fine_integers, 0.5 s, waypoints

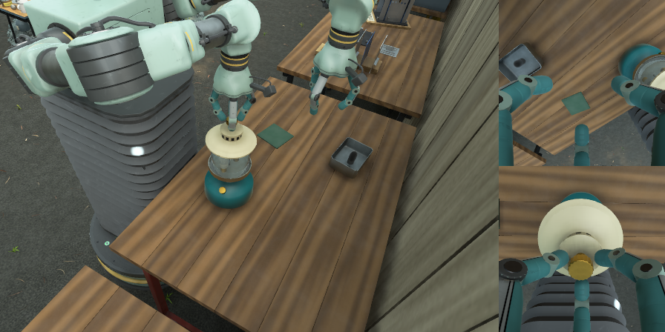R 414 -23 284, 0 0 -100, -50 -87 0, 34, tips 0 -25 146, 22 12 147, -21 12 147. L 601 100 338, 0 0 -100, -21 -98 0, 72, tips 0 44 147, 38 -22 146, -38 -22 146. Base. Camera 707 -574 790, -26 63 -73, 88 46 7
41404,-2303,28366,30321,-8035,12,3381,0,-2510,14645,2158,1214,14689,-2150,1247,14685,60141,9996,33792,-31231,3342,-10,7234,0,4431,14658,3820,-2210,14639,-3816,-2205,14631,0,0,0

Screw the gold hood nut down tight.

41407,-2302,28422,29035,11859,8,3399,0,-2475,14641,2173,1213,14685,-2125,1223,14681,60152,10012,33786,-31227,3340,-13,7299,0,4456,14662,3815,-2264,14643,-3905,-2258,14633,7,-17,-2
